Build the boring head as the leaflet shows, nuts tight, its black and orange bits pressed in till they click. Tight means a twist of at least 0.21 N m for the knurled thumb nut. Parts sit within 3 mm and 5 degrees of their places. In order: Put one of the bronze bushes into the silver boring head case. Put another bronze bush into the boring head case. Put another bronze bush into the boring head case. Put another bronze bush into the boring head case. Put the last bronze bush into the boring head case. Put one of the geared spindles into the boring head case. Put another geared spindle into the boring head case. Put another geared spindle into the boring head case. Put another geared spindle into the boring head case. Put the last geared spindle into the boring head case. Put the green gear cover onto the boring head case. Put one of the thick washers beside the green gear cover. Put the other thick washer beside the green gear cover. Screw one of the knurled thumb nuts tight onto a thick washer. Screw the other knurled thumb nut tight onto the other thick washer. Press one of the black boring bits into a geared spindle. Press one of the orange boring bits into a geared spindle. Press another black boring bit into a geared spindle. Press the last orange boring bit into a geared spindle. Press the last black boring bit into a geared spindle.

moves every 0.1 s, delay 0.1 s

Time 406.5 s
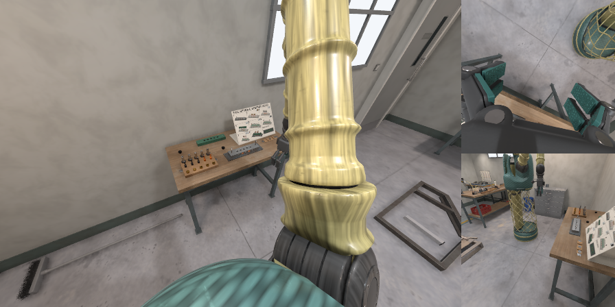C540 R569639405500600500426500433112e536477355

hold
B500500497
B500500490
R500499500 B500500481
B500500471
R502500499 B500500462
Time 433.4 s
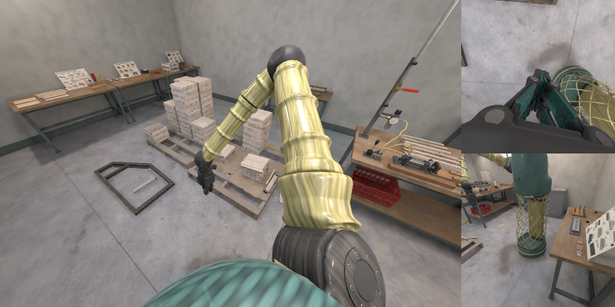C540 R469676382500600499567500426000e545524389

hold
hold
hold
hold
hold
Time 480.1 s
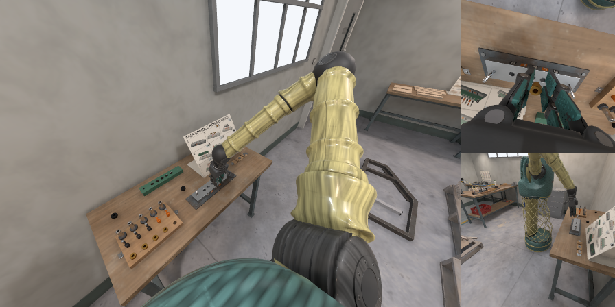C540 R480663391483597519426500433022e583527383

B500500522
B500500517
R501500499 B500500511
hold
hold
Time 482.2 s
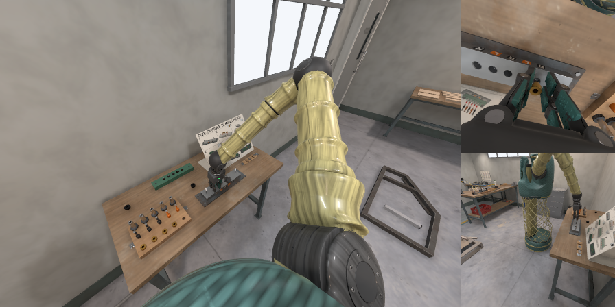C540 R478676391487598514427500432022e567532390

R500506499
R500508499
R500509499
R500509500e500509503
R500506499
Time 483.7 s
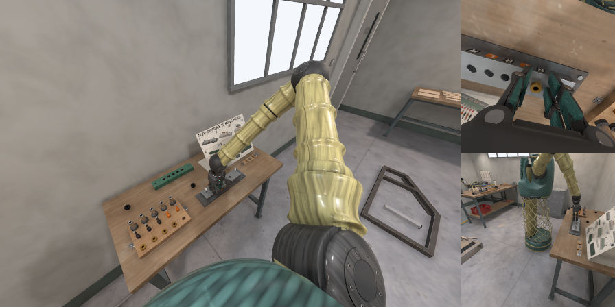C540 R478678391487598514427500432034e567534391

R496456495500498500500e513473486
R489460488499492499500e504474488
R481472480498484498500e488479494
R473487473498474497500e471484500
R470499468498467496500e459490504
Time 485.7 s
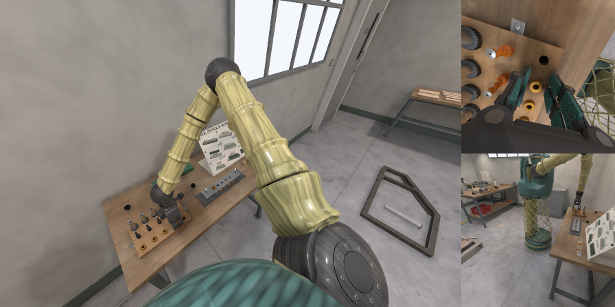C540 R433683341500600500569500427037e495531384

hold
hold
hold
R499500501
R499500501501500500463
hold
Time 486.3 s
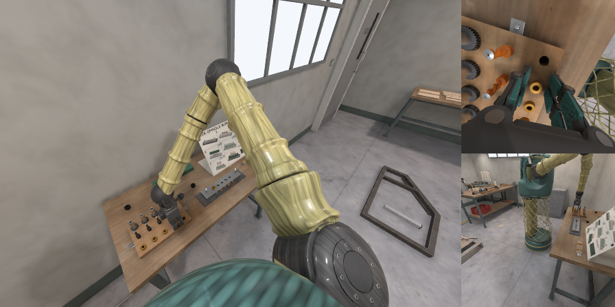C540 R433684342500600500568500427036e495532385

hold
hold
R500498500
R500490500
R501481501
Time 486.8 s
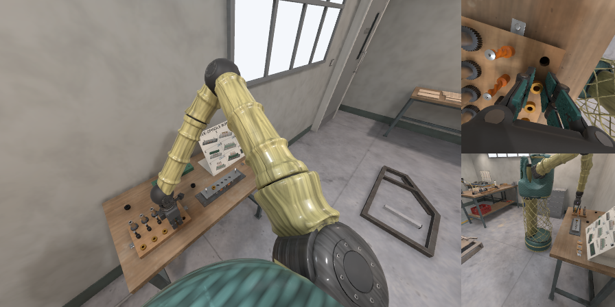C540 R433684342500600500568500427022e494532384

R506471507e524480500
R513464515e537477502
R522467525e548479505
R528475532e552485506
R531484536e553492506
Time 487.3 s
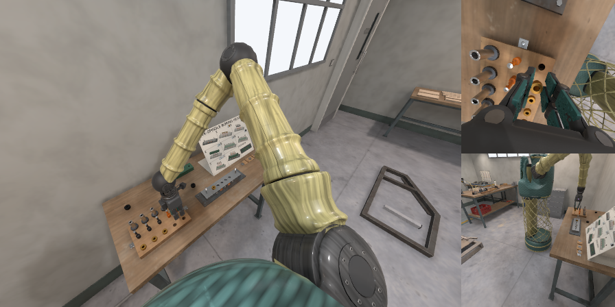C540 R438669348499600501568501427022e509521385

R531488538e551496505
R532492538e549498504
R533494539e549501503
R533495539e548504502
R533496539500501499500e547505501
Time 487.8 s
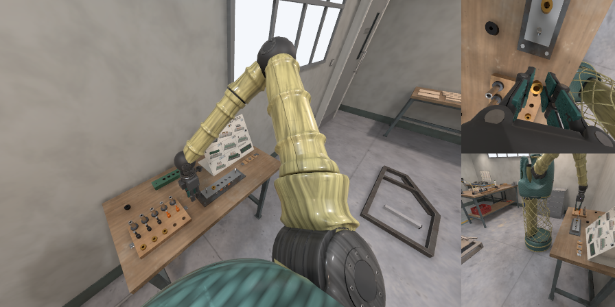C540 R455662369499600500568500427022e538519388

R533498539e544507499
R533501539e541508498
R531504538e537511499
R530509537
R527518532
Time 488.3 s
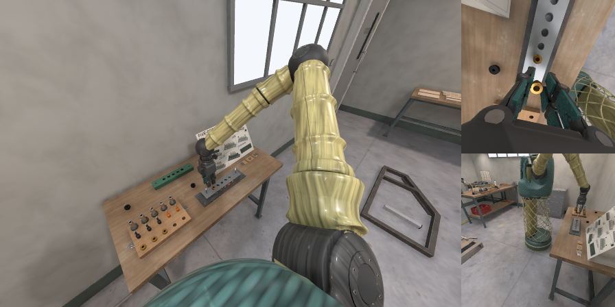C540 R473662390500600500568500427022e562524388

R522524527
R513524516501500500500e504516505
R506520507
R502513501
R500507499
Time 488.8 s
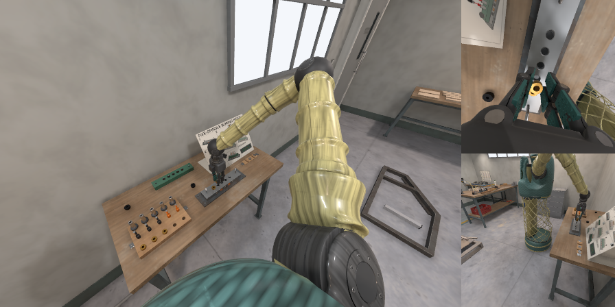C540 R482673402500600500568500426022e568532389

R499503498
R499501499
hold
hold
hold
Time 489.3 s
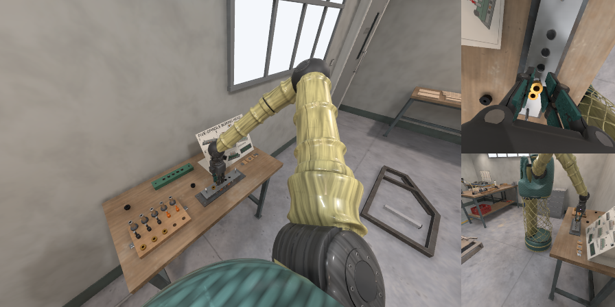C540 R482676402500600500568500426022e566533390

hold
hold
R499499499
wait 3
R500502499
R500504499
R500506500
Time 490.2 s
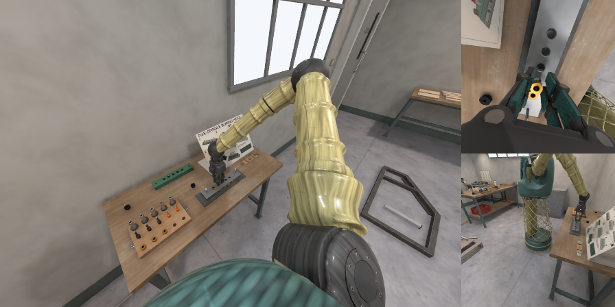C540 R482676402500600500568500426022e566533390

R500508500
R500510499
R500510499
R500506500
hold
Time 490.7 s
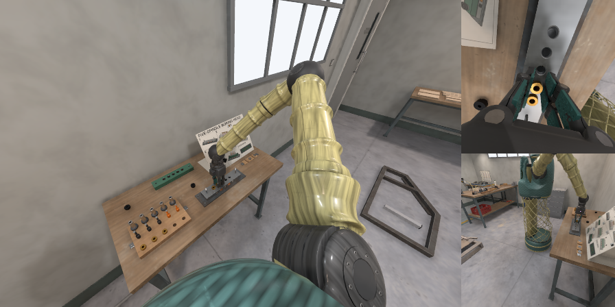C540 R482681402500600500568500426022e563535392

hold
R500500499500500500512
Re503502500
hold
hold
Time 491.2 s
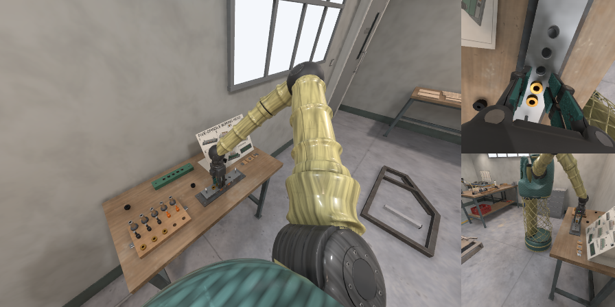C540 R483681402500600500568500426034e564535392

R499498500
R499490500
R499480499
R498466497e516485491
R495457493e517482489
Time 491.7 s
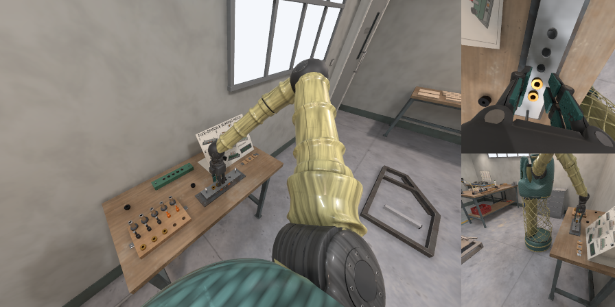C540 R482675402500600500568500426034e566533390

R486460483e505479491
R477470473e487480495
R469485466e471483500
R466496462e461489503
R466502461e456491503
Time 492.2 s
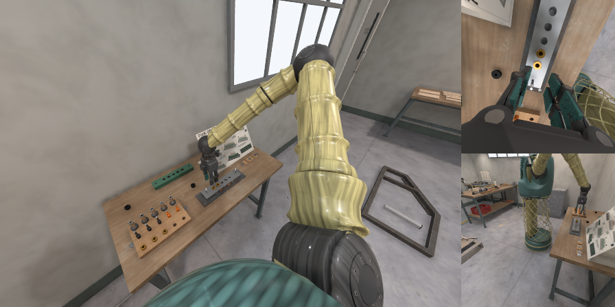C540 R472660390500600501568500426034e564523387

R466504460e454493502
R466504460e453494501
R465504460e451496500
R464503460e451497498
R465504460e451498496
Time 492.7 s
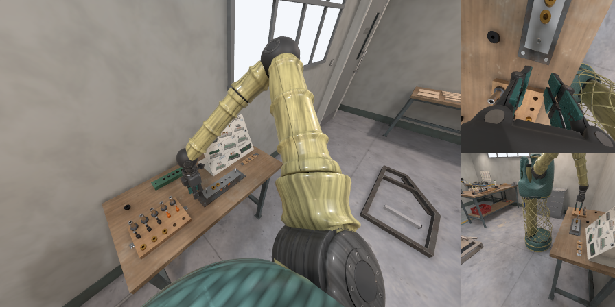C540 R453662368501600501568500426034e538519388

R466504460e451499494
R465504460e451500493
R465504460e451502491
R466505461e452503489
R469510464e453507489
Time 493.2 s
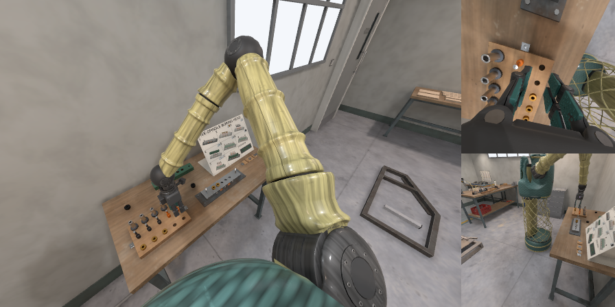C540 R435665346500600500568500426034e510518384

R473518469e455513491
R479528477e460520494
R486534485e466524496
R494531492e477522499
R498524497500499501500e487517501
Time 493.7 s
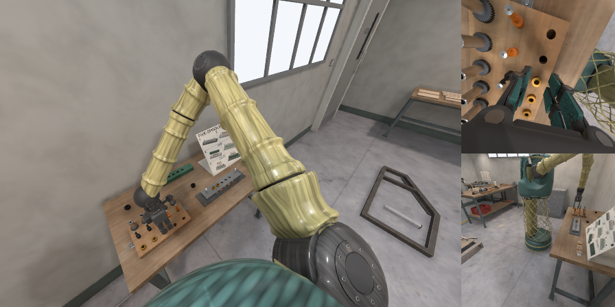C540 R424678333501600500568500427034e487526379

R500514500
R500507501
R500503500
hold
hold
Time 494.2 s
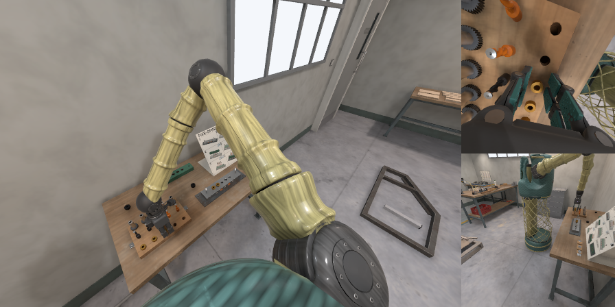C540 R423683333500600500569500427034e483531379

hold
R500500500500500500465
hold
R500500500
hold
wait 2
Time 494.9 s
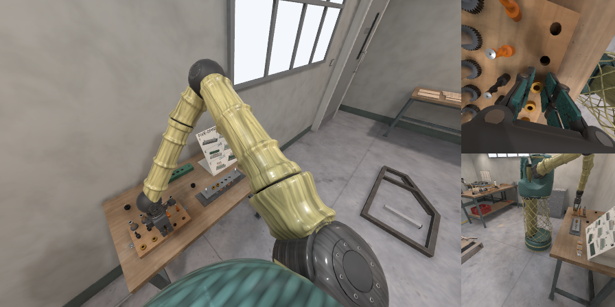C540 R423684333500600500569500427022e483532379

R500495500
R500486500
R505476504
R512467513e532477505
R521469523e544480510
R529478532e549486512
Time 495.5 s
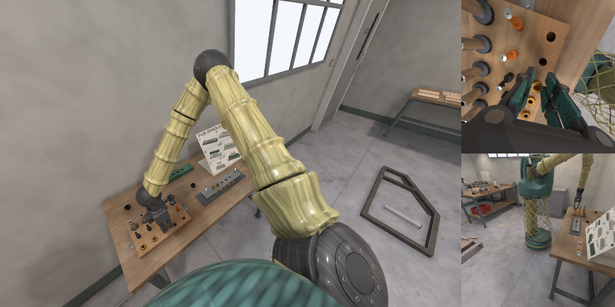C540 R426674336499600500569501427022e490524380

R533488536e549492512
R533492538e549495511
R534494538e549497510
R534494538e550498508
R535494538e550499506
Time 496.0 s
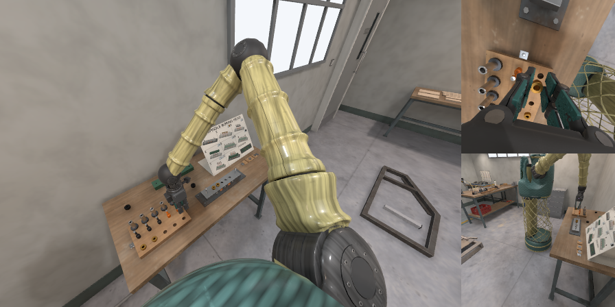C540 R443667355499600500569500427022e517520386

R535494538e550500504
R534494538e549501502
R533494538e548502500
R533493538e547503499
R533493538e547505498
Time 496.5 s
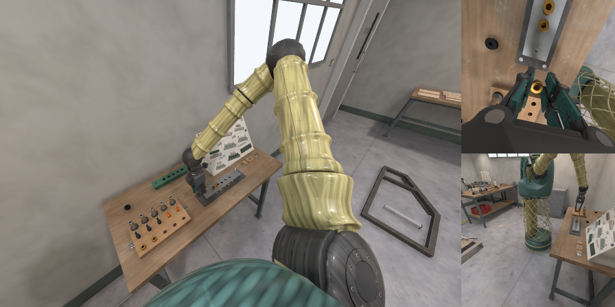C540 R461664376499600500569500427022e545520388

R534494539e545506496
R534495538e543507495
R532497538e538508495
R530503535e531510496
R525513529e520513500
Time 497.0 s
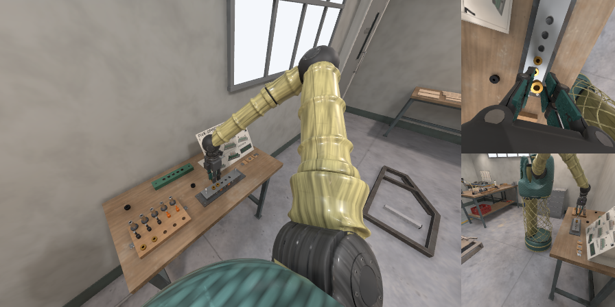C540 R479661397499600500568500427022e570525386

R518523522e508515504
R511527513
R506525506
R502517501
R500510499
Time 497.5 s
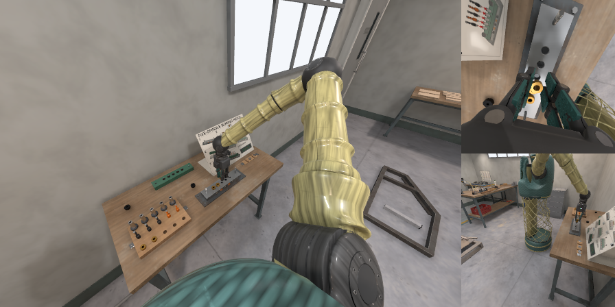C540 R488672407500600500568500427022e574532388

R498504499
R499502500
R499500500
hold
hold
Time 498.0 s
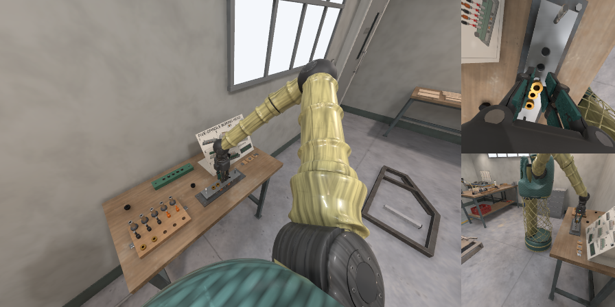C540 R488675407500600500568500427022e572533389

hold
R500501499
R500504499
R500506500
R500508500e499507503
R500510499
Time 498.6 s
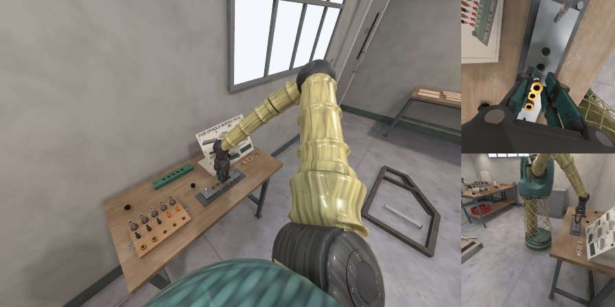C540 R488677407500600500568500427022e571534390

R500511499
hold
R500502499
hold
hold
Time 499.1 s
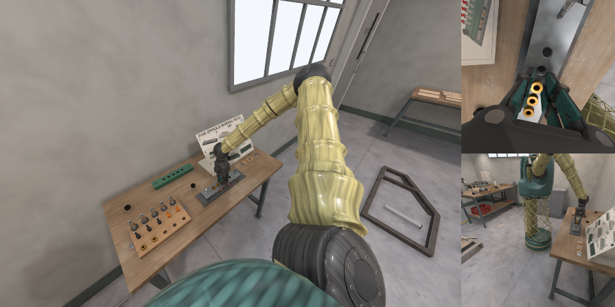C540 R488681407500600500568500427022e569536391

R500500500500500500512
hold
hold
hold
R499497499
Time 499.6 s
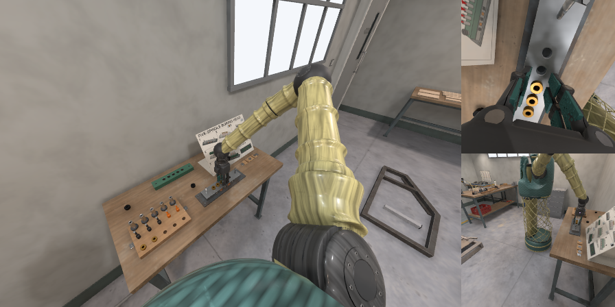C540 R488681407500600500568500427034e569536391

R499489499
R497479497
R489470487e504485493
R479467476e495481494
R470473467e480480497
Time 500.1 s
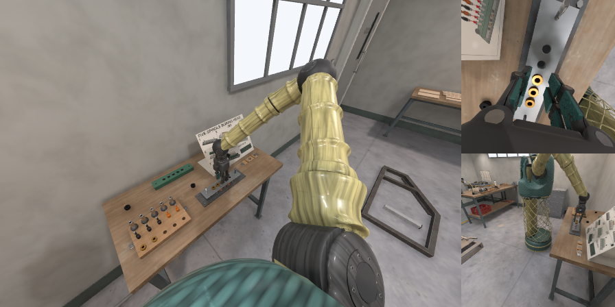C540 R486673405500600500568501427034e571532389

R465482462e468482500
R463491460e461486502
R463495459e457489502
R463498459499500500500e454491502
R463500458e452493501
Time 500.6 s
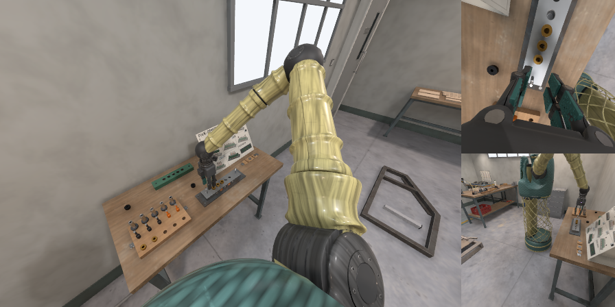C540 R469665385500600501568501427034e554523388

R461501458e450495499
R462501458e449496497
R462500459e450497495
R463501459e450498494
R463501459e450500492
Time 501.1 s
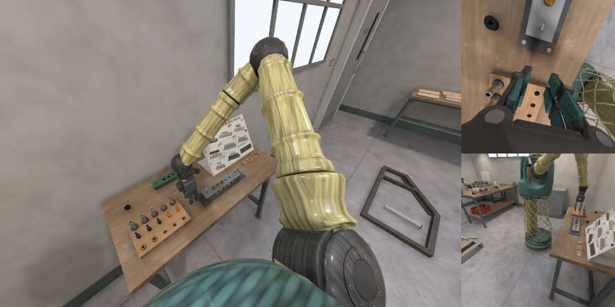C540 R449665363500600500568500427034e527519387

R462501459e450500490
R462503459e449502487
R463506459e449505486
R464509460e450509485
R466514462e451512485
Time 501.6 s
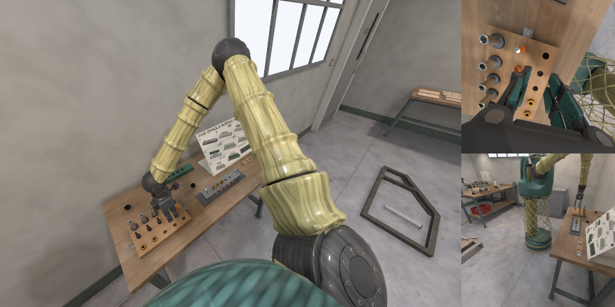C540 R429667340500600500569500427034e498519380

R470523467e453519486
R476529474e458523489
R486529485e471523494
R494525495e483518498
R500516499e492512500
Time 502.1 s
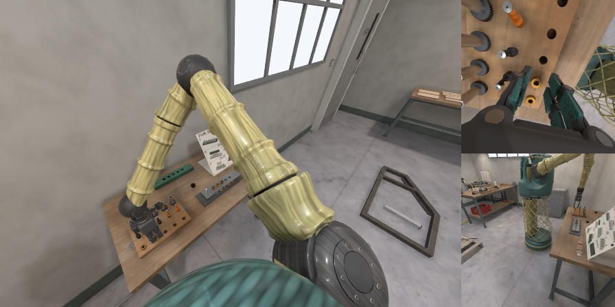C540 R415679325501600500568500427034e475529373

R500508500e496506500
R500503500e499502500
R500501500e500501500
hold
hold
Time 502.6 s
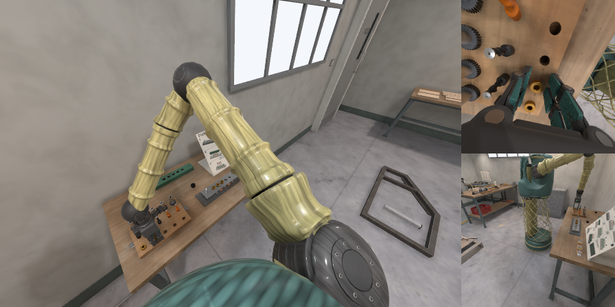C540 R414684324500600500568500427034e473533373

R500500500
R500500501
R501501501
hold
R500500499
hold
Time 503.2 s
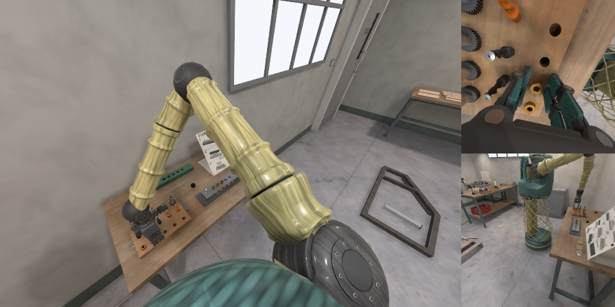C540 R415684325500600500569500427034e473533373

hold
R500500500500500500465
hold
hold
hold
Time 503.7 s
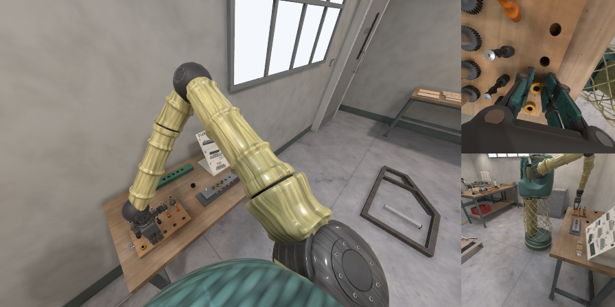C540 R415684324500600500569500427023e473533373

R500498500
R500490500
R501480500
R505467504e521478503
R510459511e533473506
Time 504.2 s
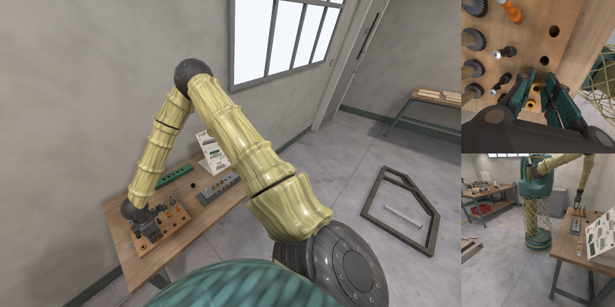C540 R415680325500600500569500427022e475529373

R520465522e543476511
R529476531e548484515
R534487537e549491516
R535494538e548495515
R536498538e548499514
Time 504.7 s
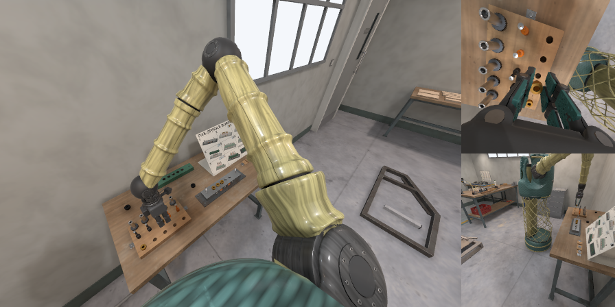C540 R426664338499600500569500427022e497519379

R535497539e549499513
R536497538e549501511
R536497538e548500508
R536497539e549501506
R535497538e549504505
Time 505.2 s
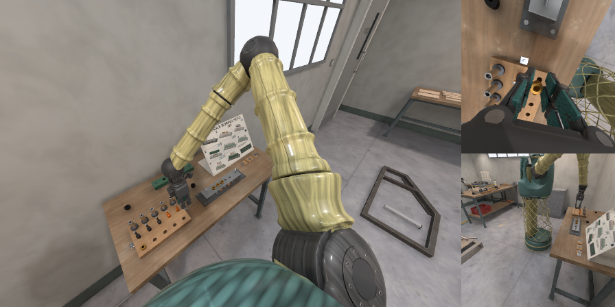C540 R445663359499600500569500427022e524518386

R535497538e548504503
R535498538e547504501
R535497539e547505499
R535497539e546507498
R535497539e545507496
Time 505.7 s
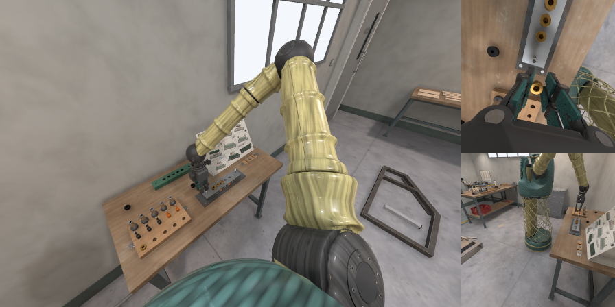C540 R465662380500600499568500427022e552521388

R535497538e543508495
R535497539e541510494
R534498538e538510494
R532503536e532513495
R529510533
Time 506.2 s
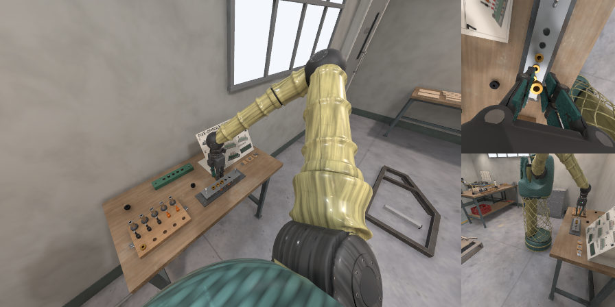C540 R484660401500600499568500427022e576527385

R522521525
R514527517
R508527509e496514507
R503522503
R501514500
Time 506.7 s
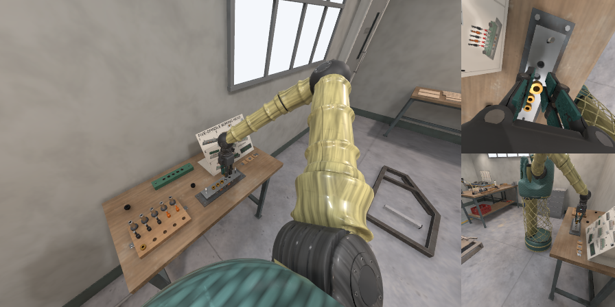C540 R494671413500600499568499427022e581534387

R499507499
hold
R499501499
hold
hold
